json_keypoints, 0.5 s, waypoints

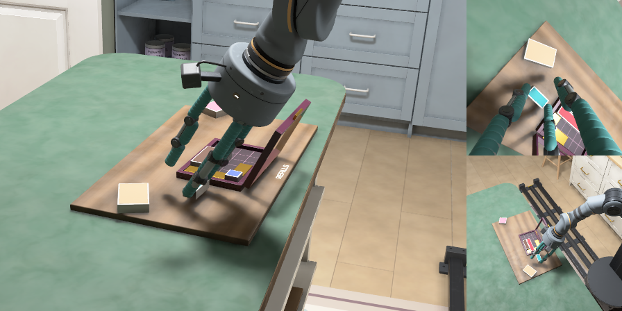R 611 -192 50, 50 -9 -86, 85 -14 50, 51. Camera 342 705 494, 21 -89 -41, -97 -25 4
{"arm": {"points": [551.3, -180.2, 153.6, 580.5, -186.6, 32.1, 641.0, -196.5, 67.8]}}

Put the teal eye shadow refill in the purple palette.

{"arm": {"points": [534.4, -245.4, 187.7, 564.7, -251.4, 66.9, 622.9, -259.2, 100.9]}}
